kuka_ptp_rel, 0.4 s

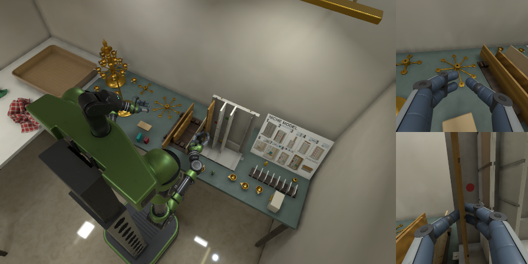R joints -6 -14 105 93 -41 -4, 583 -95 982, 99 12 6, 12 -99 0, 3, tips 0 -10 144, 12 10 147, -12 11 146. L joints 40 -5 116 70 -100 41, 519 337 972, 85 -13 -52, -14 -99 2, 13, tips 0 15 146, 12 -14 146, -12 -14 146. Torso joints 633. Base. Camera -175 -521 2276, 47 30 -83, 61 -79 6

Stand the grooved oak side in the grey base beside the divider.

R: PTP_REL {A1 -0.17, A2 2.08, A3 -2.07, A4 0.66, A5 0.12, A6 -0.69}
R: GRIP(0.0)
L: GRIP(13.0)
